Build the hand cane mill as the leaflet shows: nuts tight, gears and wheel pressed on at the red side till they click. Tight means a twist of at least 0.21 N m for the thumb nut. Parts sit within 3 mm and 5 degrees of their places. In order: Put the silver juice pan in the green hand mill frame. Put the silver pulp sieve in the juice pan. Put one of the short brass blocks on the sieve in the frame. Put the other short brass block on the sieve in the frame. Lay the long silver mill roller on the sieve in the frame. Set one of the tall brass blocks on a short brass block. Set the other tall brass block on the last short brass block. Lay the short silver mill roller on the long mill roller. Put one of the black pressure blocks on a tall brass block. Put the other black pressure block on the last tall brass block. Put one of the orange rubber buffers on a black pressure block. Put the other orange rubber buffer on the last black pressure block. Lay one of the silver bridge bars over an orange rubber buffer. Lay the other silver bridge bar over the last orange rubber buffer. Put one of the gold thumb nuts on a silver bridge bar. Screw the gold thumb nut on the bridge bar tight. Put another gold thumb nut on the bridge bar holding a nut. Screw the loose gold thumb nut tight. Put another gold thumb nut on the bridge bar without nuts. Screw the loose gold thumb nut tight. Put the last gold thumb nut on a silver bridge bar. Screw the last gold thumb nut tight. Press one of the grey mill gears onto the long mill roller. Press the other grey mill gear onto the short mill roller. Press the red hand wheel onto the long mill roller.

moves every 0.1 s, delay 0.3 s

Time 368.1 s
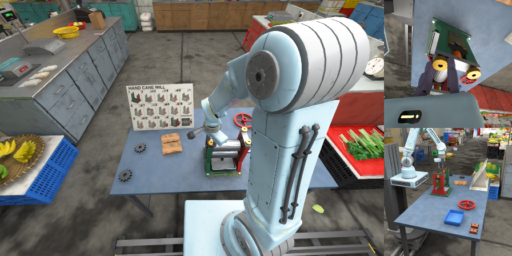C549 R520636347501600500445500583027e532523294 E500549

R502500500500518500500
hold
R501501500500502500500
hold
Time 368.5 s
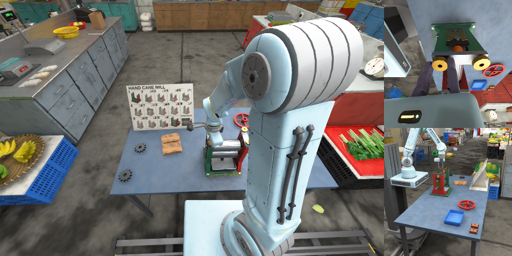C549 R521636347500600500484500599029e531523294 E500549

hold
R500500500500500500515
R500500500500500500508
hold
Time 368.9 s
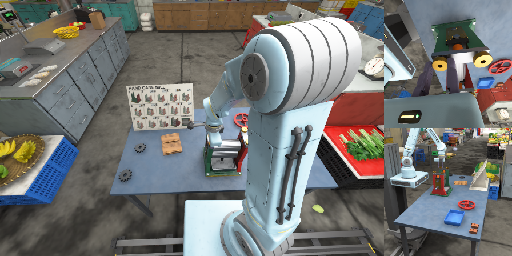C549 R522636347500600500490500600029e531523294 E500549

hold
hold
R500500501
R500500502
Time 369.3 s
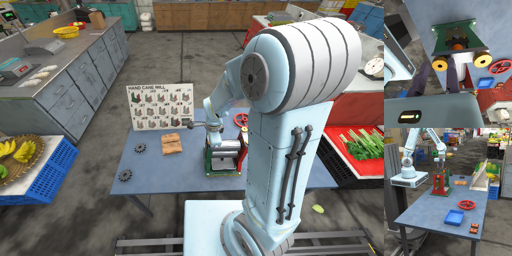C549 R522636347500600500490500600037e531523294 E500549

hold
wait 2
R500488500
R499477501500500500535
R492475503500502500500
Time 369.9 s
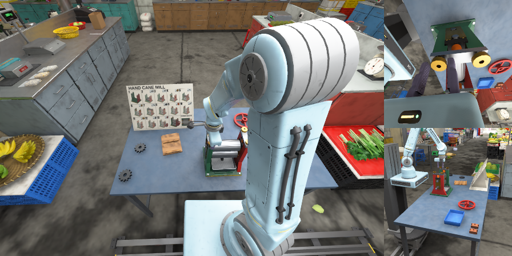C549 R522636348500600500490500600037e531523294 E500549

R481481507500504500500
R466499512500506500500
R455516516500508500500
R449528519500509500500
